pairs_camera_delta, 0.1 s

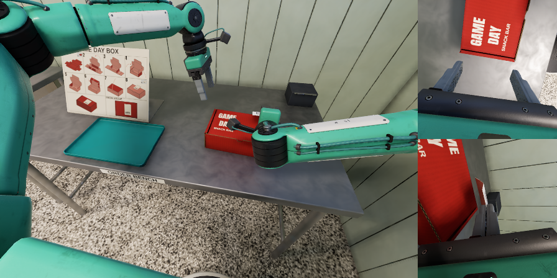R 179 -71 560, 23 -43 87, 6 -89 -45, 0. L -6 -170 601, 24 74 62, -25 67 -70, 83. Base. Head 12 44. Camera 498, 0 -72 -70

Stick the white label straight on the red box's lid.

R: position x=-40 y=-2 z=+5 rotation rx=+0.4 ry=+0.9 rz=+0.3 | L: position x=-1 y=+0 z=+0 | base forward=+0 left=+0 turn_left=+0.0 | head pan=+0.1 tilt=+0.0
